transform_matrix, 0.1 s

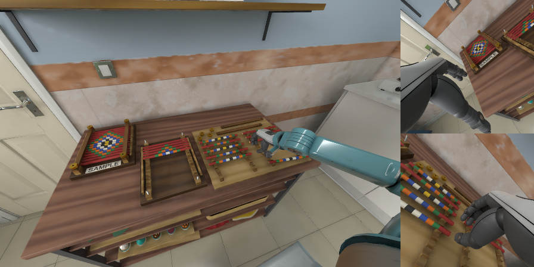R 463 -436 906, 21 -4 -98, 96 -17 22, 27, tips 15 26 124, 24 68 125, 6 68 125. L 367 337 1105, 0 0 -100, -100 0 0, 96, tips 15 12 123, 21 -106 124, 4 -106 125. Base. Head -22 41. Camera 147 -31 1370, 70 -28 -65, -37 -93 0
right matrix: 0.173 0.962 0.213 0.463 0.985 -0.168 -0.042 -0.436 -0.004 0.217 -0.976 0.906; gripper: 0.027; thumb: 0.015 0.026 0.124; index: 0.024 0.068 0.125; middle: 0.006 0.068 0.125
left matrix: 0.000 -1.000 0.000 0.367 -1.000 0.000 -0.001 0.337 0.001 0.000 -1.000 1.105; gripper: 0.096; thumb: 0.015 0.012 0.123; index: 0.021 -0.106 0.124; middle: 0.004 -0.106 0.125
base: 0.000 0.000 0.000
head: -0.379 0.713

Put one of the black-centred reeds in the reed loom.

right matrix: 0.182 0.966 0.182 0.441 0.983 -0.178 -0.039 -0.487 -0.005 0.186 -0.983 0.906; gripper: 0.026; index: 0.024 0.067 0.125
left matrix: 0.000 -1.000 -0.001 0.367 -1.000 0.000 0.001 0.336 -0.001 0.001 -1.000 1.105
head: -0.377 0.712
